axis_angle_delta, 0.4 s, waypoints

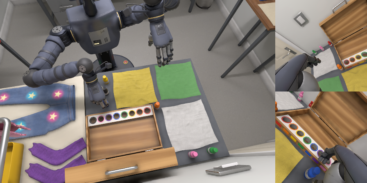R 552 -102 88, 0 0 -100, 100 0 0, 46, tips 15 16 124, 23 77 125, 6 78 125, -10 40 66, -22 39 60. L 541 189 334, 0 0 -100, -100 0 0, 96, tips 15 12 123, 21 -106 124, 4 -106 125, -13 -107 122, -28 -104 102. Base. Camera 907 -32 863, -39 14 -91, 37 93 -1

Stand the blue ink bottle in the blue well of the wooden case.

right position: 0.0 0.2 -1.9; rotation: 0.59 -0.79 0.16 0.1; gripper: 4.6; thumb: 0.0 0.0 0.0; middle: 0.0 -0.1 -0.1; ring: 0.0 0.0 -0.1; little: 0.0 0.0 0.0
left position: 0.0 0.0 0.0
